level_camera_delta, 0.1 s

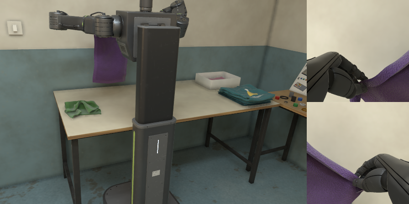R -189 209 1881, -30 74 60, -34 -67 66, 2, tips 13 47 102, 17 61 106, 3 61 105, -11 55 102, -23 57 92. L -366 199 1807, -29 75 60, 33 67 -67, 0, tips 13 -30 105, 23 -41 105, 3 -43 106, -11 -38 102, -23 -40 91. Base. Camera 658, 2 36 93, 100 -6 0

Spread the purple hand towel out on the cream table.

R502500501500500500498t502513493i500489497m500494498r500500500l500500500 L502499501500500500500t502475489i494511495m501507496r500499500 B493465500
